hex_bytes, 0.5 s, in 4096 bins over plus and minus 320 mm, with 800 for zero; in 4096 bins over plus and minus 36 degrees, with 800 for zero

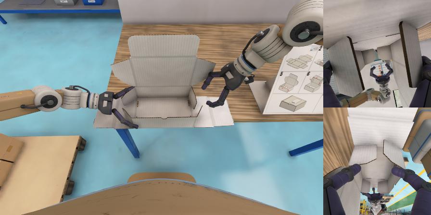R 165 426 323, -45 89 0, 4 2 -100, 55, tips 0 -38 141, 0 34 137. L -98 492 317, 92 37 9, -3 -17 98, 126, tips 0 83 139, 0 -84 139. Base. Head 0 57. Camera 537, 0 84 54, 100 0 0

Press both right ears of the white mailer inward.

8448027F37EF77C8348F28007EF7D4800842811800800800800800800000800800800800800800800800800800800
